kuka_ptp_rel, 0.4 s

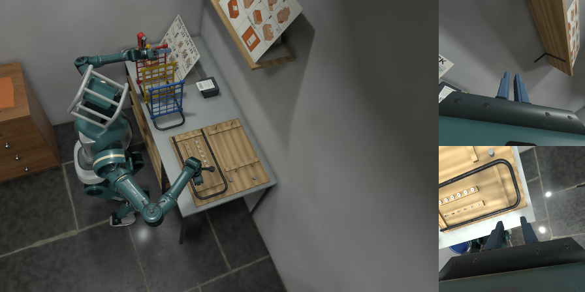R joints 105 67 -100 112 -90 84 -137, 448 -305 246, 17 1 -98, 4 -100 0, 36. L joints 129 118 -118 127 41 -8 78, 444 444 441, 97 -12 19, -22 -75 63, 10. Torso joints 353. Base. Camera 153 -960 1854, 25 45 -86, 95 -26 14

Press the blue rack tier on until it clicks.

L: PTP_REL {A1 5.39, A2 -13.60, A3 -7.60, A4 0.23, A5 -7.48, A6 -16.14, A7 5.02}
L: GRIP(0.1)
